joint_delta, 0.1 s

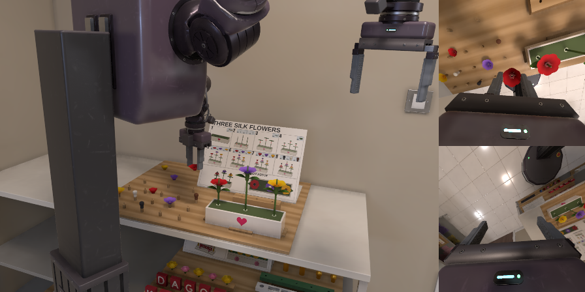R joints 27 138 -18 125 -76 43 111, 291 -439 538, 0 0 -100, 0 100 0, 110. L joints 83 49 -113 116 -66 -17 -21, 364 187 201, 0 0 -100, 8 -100 0, 38. Torso joints 914. Base. Camera -395 -692 622, 68 68 -29, 71 -70 3

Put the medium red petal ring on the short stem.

R501500499501500500500500 L512419528481465530501499 B500500500
